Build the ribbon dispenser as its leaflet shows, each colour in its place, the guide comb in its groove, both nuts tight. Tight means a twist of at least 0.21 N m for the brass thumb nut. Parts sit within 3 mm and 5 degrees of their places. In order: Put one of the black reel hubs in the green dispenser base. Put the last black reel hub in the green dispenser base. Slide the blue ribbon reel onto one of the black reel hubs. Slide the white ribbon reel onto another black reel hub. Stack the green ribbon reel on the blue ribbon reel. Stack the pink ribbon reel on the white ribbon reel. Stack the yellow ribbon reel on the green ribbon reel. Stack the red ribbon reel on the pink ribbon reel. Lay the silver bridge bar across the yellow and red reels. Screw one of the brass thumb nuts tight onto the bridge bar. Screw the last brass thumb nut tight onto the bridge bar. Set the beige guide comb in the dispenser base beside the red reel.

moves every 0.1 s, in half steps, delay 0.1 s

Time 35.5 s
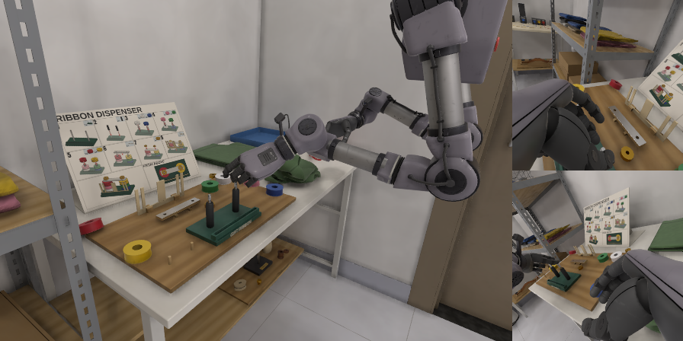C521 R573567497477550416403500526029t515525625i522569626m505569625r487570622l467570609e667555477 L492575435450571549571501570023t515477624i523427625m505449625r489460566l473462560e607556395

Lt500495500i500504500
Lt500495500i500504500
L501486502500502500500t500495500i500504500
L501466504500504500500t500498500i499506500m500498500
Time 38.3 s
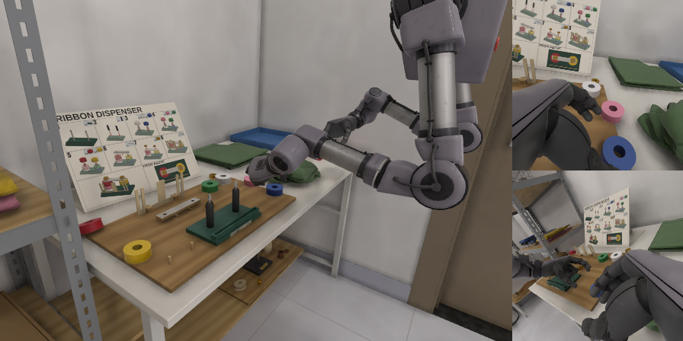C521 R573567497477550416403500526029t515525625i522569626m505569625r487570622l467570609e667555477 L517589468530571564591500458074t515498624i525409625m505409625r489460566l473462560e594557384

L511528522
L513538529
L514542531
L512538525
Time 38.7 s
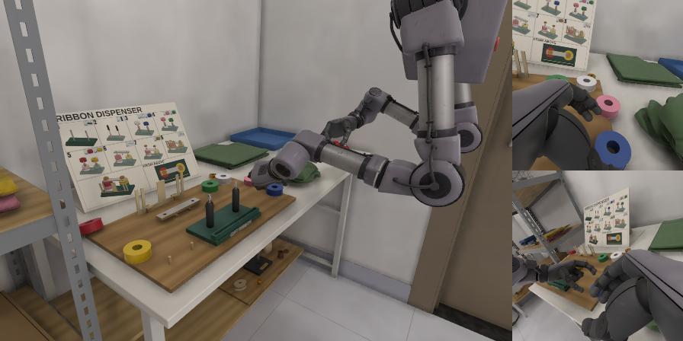C521 R573567497477550416403500526029t515525625i522569626m505569625r487570622l467570609e667555477 L519596473530571564591500458074t515498624i525409625m505409625r489460566l473462560e598558393

L510532520t500497500i500502500m500502500
L508530516t500494500i499505500m500505500
L507526512t500494500i499505500
L505516509t500495500i499505500m500505500
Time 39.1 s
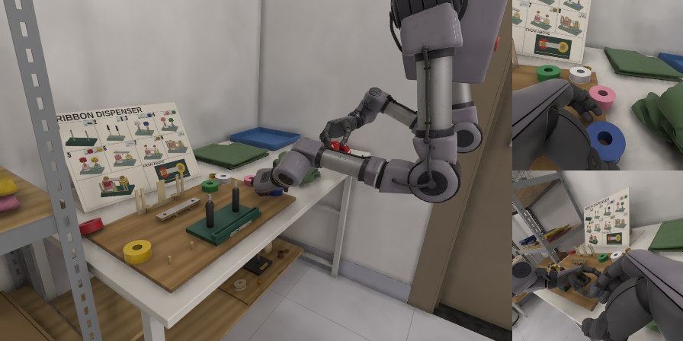C521 R573567497477550416403500526029t515525625i522569626m505569625r487570622l467570609e667555477 L521603477530571564591500458065t515493624i524413625m505413625r489460566l473462560e600559398

Lt500495500i499505500m500505500
Lt500495500i500505500m500505500
Lt500495500i500505500
Lt500496500i500505500m500505500
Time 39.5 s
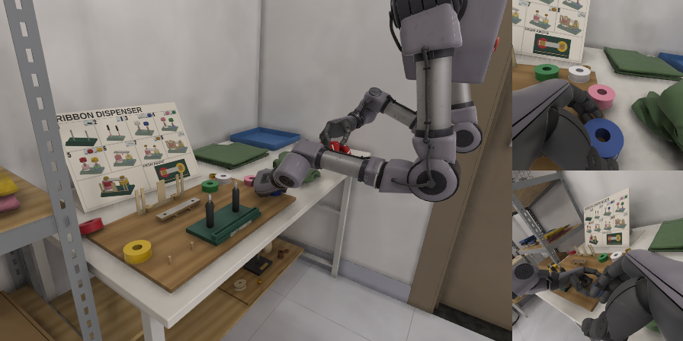C521 R572567497477550416403500526029t515525625i522569626m505569625r487570622l467570609e667555477 L520603477529571564591501458056t515488624i524419625m505415625r489460566l473462560e600559399

L504500499t500501500i500501500
L504496499i500499500
L502494499m500505500
Lm500505500
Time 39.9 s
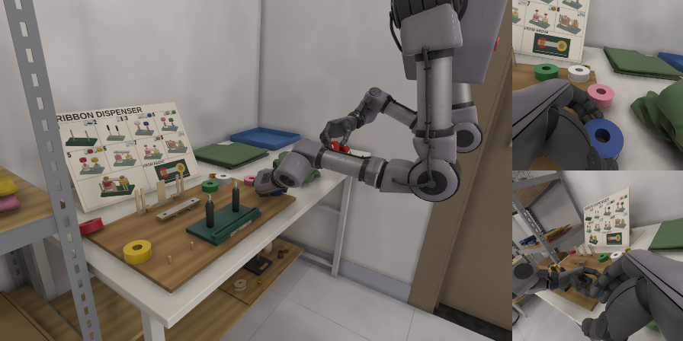C521 R573567497477550416403500526029t515525625i522569626m505569625r487570622l467570609e667555477 L521602477530571564591500458056t515490624i524418625m505419625r489460566l473462560e600559399

Lm500501500
L500498500t500494500i500503500l500500499
L499482498t500488500i500505500m500502500r500500498l500500497
L498460494t501485499i499507500m500506499r500500497
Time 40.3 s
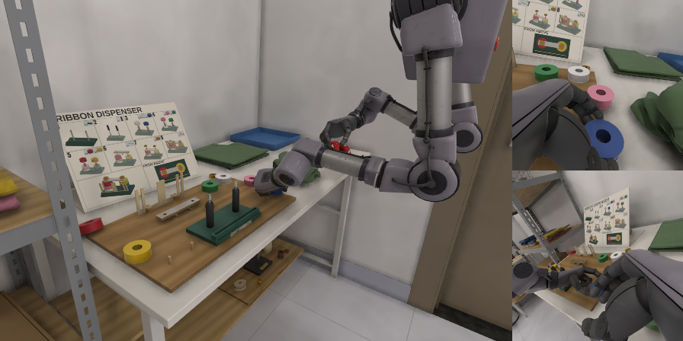C521 R573567497477550416403500526029t515525625i522569626m505569625r487570622l467570609e667555477 L521601477530571564591499458053t515488624i524419625m505420625r489460565l473462559e600559398

L481444473501494502500t501487499r500500497l500500497
L461442444500486500500t501487498i499508499m500509498r500500497l500500498
L450444425500478500500r500500497l500500498
L446446422500472500500r500500497l500500498
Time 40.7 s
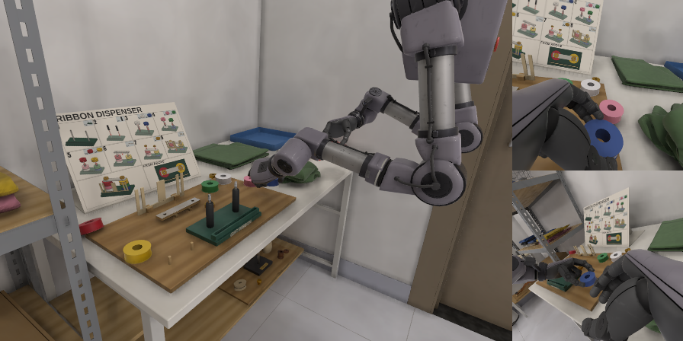C521 R573567496477550416403500526029t515525625i522569626m505569625r487570622l467570609e667555478 L512587465522571567595500469052t515487624i523420625m505421625r489460561l473462555e596557386

L455454434502468499500m500507499r500500497l500500498
L463462443503464501500
L471470453501462502500r500499498l500499498
L476472460500458500500
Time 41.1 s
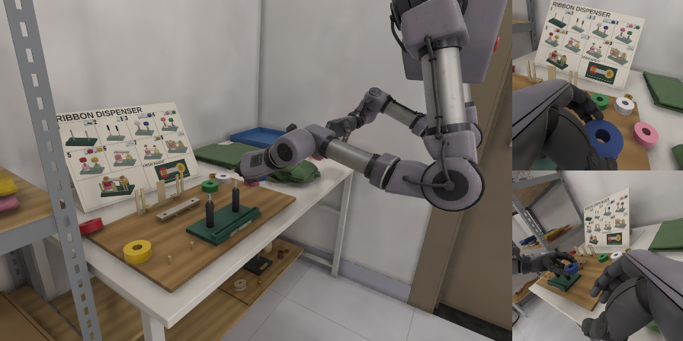C521 R573567497477550416403500526029t515525625i522569626m505569625r487570622l467570609e667555478 L505580454506571570600500491052t515487624i523420625m505421625r489460558l473462553e595553374

L480478465500458500500
L482480470498460501500r500499499l500499499
L483482472498460501500
L484482476501460502500
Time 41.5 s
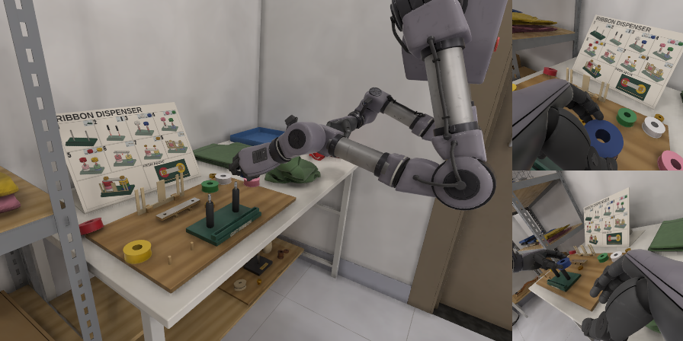C521 R573567497477550416403500526029t515525625i522569626m505569625r487570622l467570609e667555477 L499575447483571568597500524052t515487624i523420625m505421625r488458557l472461552e601553378

L484484476500460500500r500499499l500499499
L486484475500460500500
L484484476498460501500
L485484478498460501500
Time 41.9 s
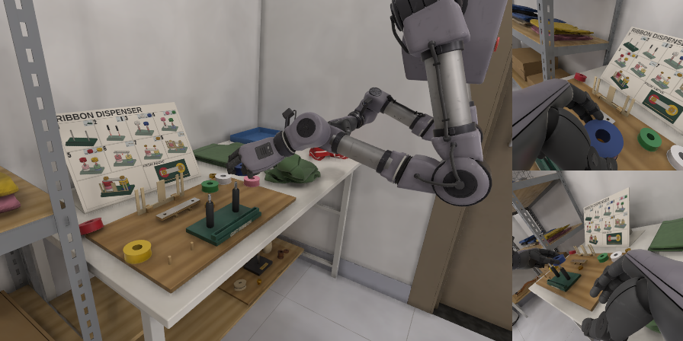C521 R573567497477550416403500526029t515525625i522569626m505569625r487570622l467570609e667555477 L496571442467571562588500547052t515487624i523420625m505421625r488457556l472460551e606555388

L483490479500460500500
L485500478500462500500
L489518483500472500500
L495534491500484500500
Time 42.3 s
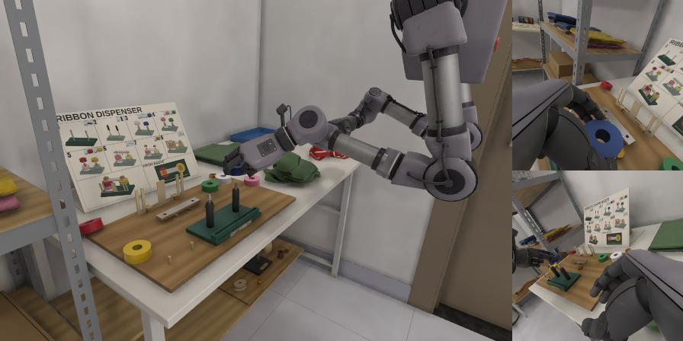C521 R573567497477550416403500526029t515525625i522569626m505569625r487570622l467570609e667555477 L492571437452571552573500568052t515487624i523420625m505421625r488457556l472460551e606557396

L497530497500492500500
hold
hold
L500500500
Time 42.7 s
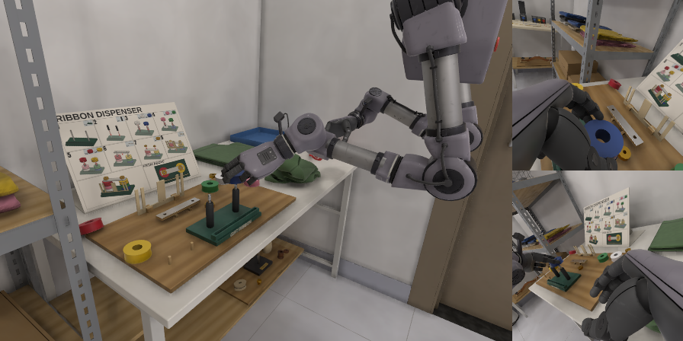C521 R573567497477550416403500526029t515525625i522569626m505569625r487570622l467570609e667555477 L492575436450571550571500571052t515487624i523420625m505421625r488457556l472460551e607557396

hold
L500510500500500504500
L503524501504500511500
L505534502504500511500
L504536500503500507500
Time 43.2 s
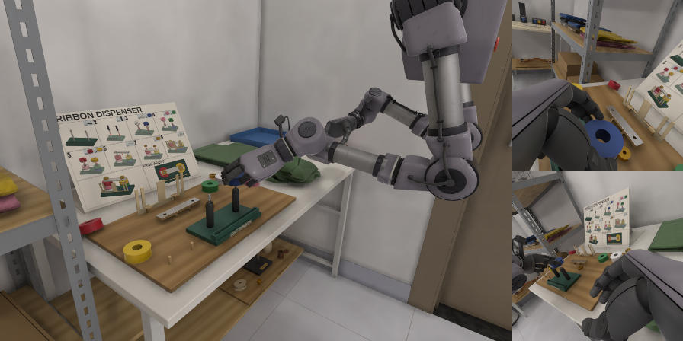C521 R573567497478550416403500526029t515525625i522569626m505569625r487570622l467570609e667555477 L492579436446567551571503571052t515487624i523420625m505421625r488457556l472460551e609556394

L501536502
L500534500
L500542500
L500556500
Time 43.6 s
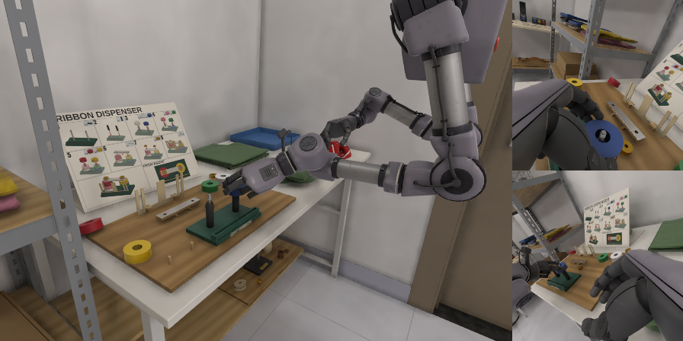C521 R573567497477550416403500526029t515525625i522569626m505569625r487570622l467570609e667555477 L492587437445566551570504571052t515487624i523420625m505421625r488457556l472460551e608555393

L500556500
L499548498
L499538498t502486499m500507498
L500528500t502488499i500506499
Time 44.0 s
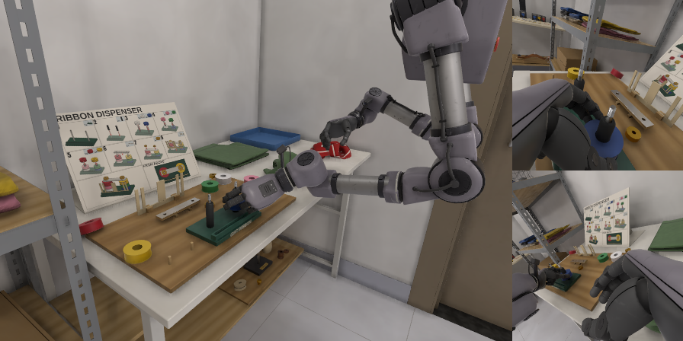C521 R573567497477550416403500526029t515525625i522569626m505569625r487570622l467570609e667555477 L492598437445566551570504571052t515487624i523420625m505421625r488457556l472460551e606556391

L503518501t501494500i500503500m500503500
L503506501500498500500t499500500i500499500m500499500
L503504501500496500500
Lt499501500i500499500m500499500
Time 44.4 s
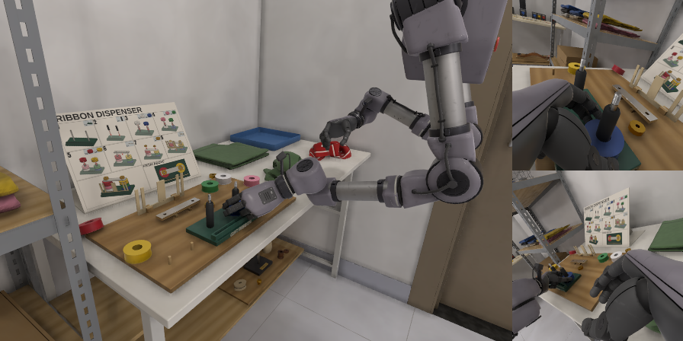C521 R573567497477550416403500526029t515525625i522569626m505569625r487570622l467570609e667555477 L492600437444565551570504572054t516489624i524419625m505420625r488457556l472460551e606556391

Lt499501500m500499500
Lt500502500i500498500m500498500
Lt500506500i500495500m500493500r500501502l500501501
L502492499t500505500m500491500r500501505l500501504
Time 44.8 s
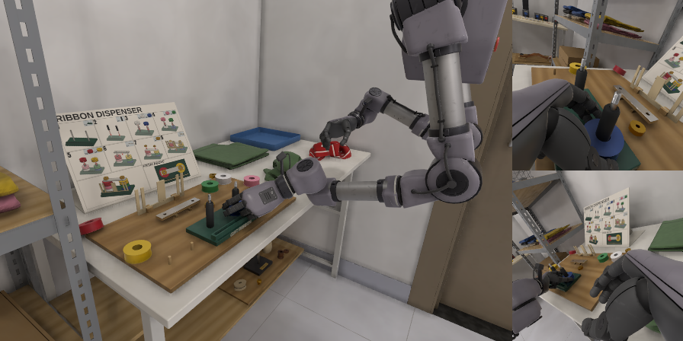C521 R573567497477550416403500526029t515525625i522569626m505569625r487570622l467570609e667555477 L492600437444565550569504572059t515491624i524416625m505418625r488458556l472460551e606556392

L500468500t500503500m500491500r500501505l501502505
L497442503500506500500m500497500r500501506l501502505
L494424511499518498500i500499500m500501500r500501505l500501504
L489426517497528499500r500501504l500500503
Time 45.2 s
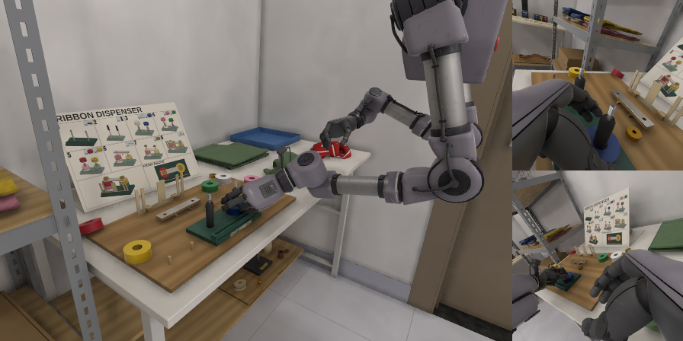C521 R573567497477550416403500526029t515525625i522569626m505569625r487570622l467570609e667555478 L492591437446566552572504570067t515494624i524413625m505410625r489459563l473463556e607556392

L486444520496534500500m500502500l500500502
L485462523496538501500t500503500i500496500m500497500
L485476523496540501500r500500501l500500501
L485484521496540500500t500503500
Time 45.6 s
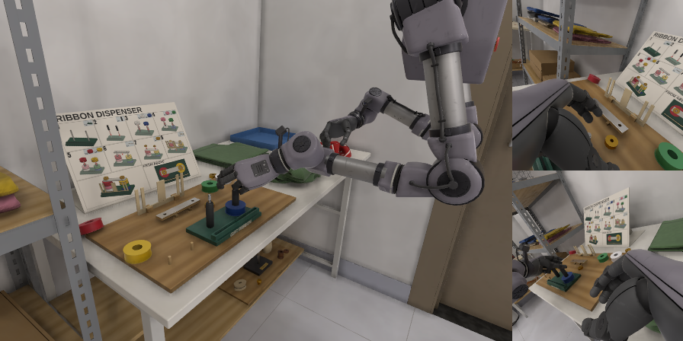C521 R573567497477550416403500526029t515525625i522569626m505569625r487570622l467570609e667555478 L490581442461567563587505549070t515496624i524411625m505410625r489460565l473463559e601556385

L485490521496538500500
L486492520496538500500
L486494520496538500500
L485496521496540500500
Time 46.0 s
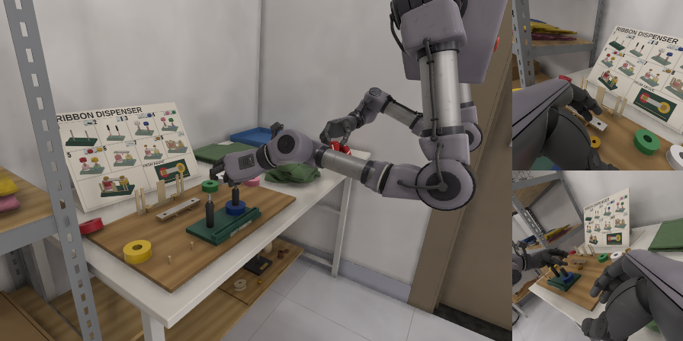C521 R573567497477550416403500526029t515525625i522569626m505569625r487570622l467570609e667555477 L487579447480569569597506522073t515497624i525409625m505409625r489460566l473462560e590554376

L485500523497538499500
L485500523497538499500
L487500522496538500500
L485500523496538500500
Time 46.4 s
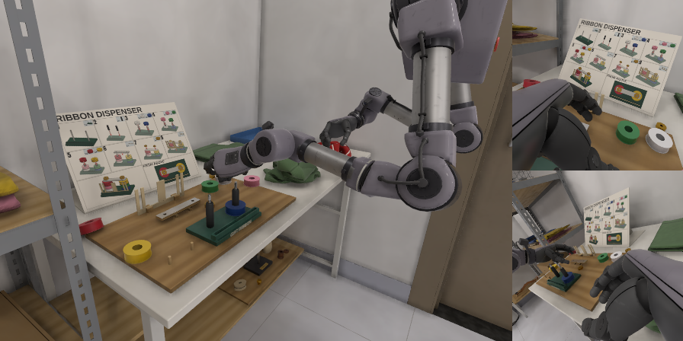C521 R573567497477550416403500526029t515525625i522569626m505569625r487570622l467570609e667555477 L485579453502571570599506490074t515497624i525409625m505409625r489460566l473462560e576552370

L484502525496540500500
L484502525495540498500
L483502528495538498500
L482502531496538500500
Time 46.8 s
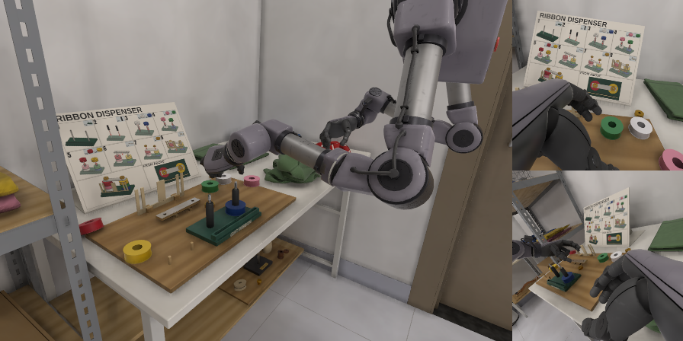C521 R573567497477550416403500526029t515525625i522569626m505569625r487570622l467570609e667555477 L483579458520573565594505465074t515497624i525409625m505409625r489460566l473462560e562550371

L481502535496540500500
L480500536496538500500
L479502540497538499500
L478502547496538500500
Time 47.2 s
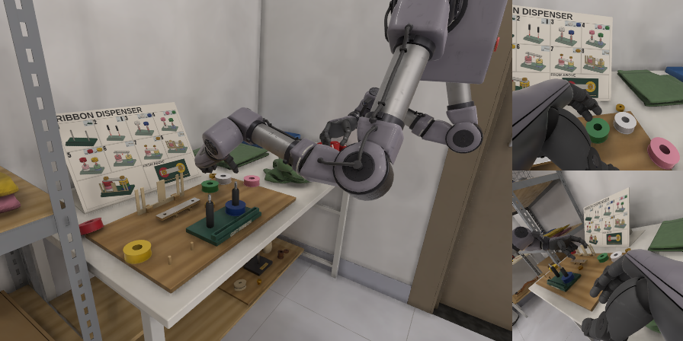C521 R573567497477550416403500526029t515525625i522569626m505569625r487570622l467570609e667555477 L479579465537575555580504440074t515497624i525409625m505409625r489460566l473462560e548550382

L474502555496540500500
L469502565496538500500
L461504583496536500500
L461508592496532501500
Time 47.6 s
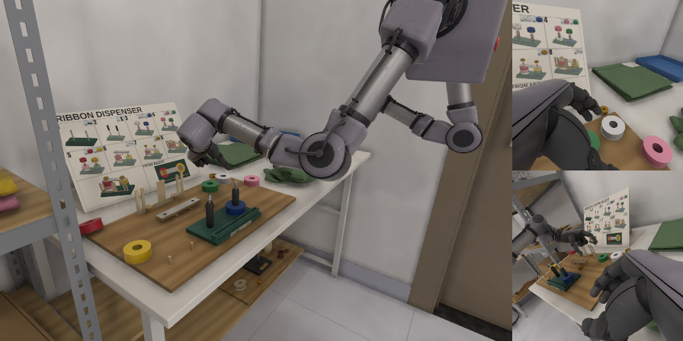C521 R573567496477550416403500526029t515525625i522569626m505569625r487570622l467570609e667555477 L474580477552576540559502420074t515497624i525409625m505409625r489460566l473462560e534547407

L465514586496526501500
L468522572496520501500
L479532547496512501500
L490542525498506501500
